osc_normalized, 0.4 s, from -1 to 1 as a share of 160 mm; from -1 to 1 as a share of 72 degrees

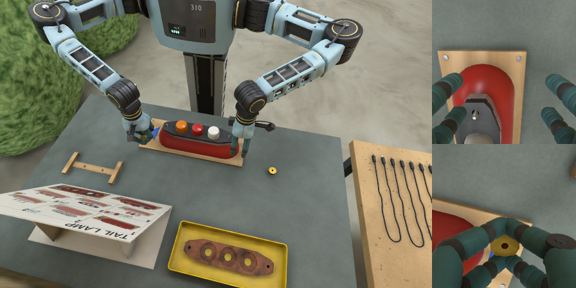R 465 -88 910, 0 0 -100, 28 -96 0, 0, tips 20 -2 130, 19 4 130, -19 4 129, -19 -2 130. L 422 261 940, 0 -1 -100, 100 1 0, 76, tips 18 46 131, 19 -46 131, -19 -46 131, -19 46 131. Base. Camera 834 261 1570, -52 -11 -85, -23 97 1

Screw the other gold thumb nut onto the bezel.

[-0.171, 0.133, 0.105, 0.003, -0.003, 0.654, 0.99, 0.000, 0.000, 0.000, 0.000, 0.000, 0.000, 0.000, 0.000, 0.000, 0.000, 0.000, 0.000, 0.107, 0.550, -0.255, 0.000, 0.000, 0.000, -0.36, 0.000, 0.000, 0.000, 0.000, 0.000, 0.000, 0.000, 0.000, 0.000, 0.000, 0.000, 0.000, 0.000, 0.000, 0.000]
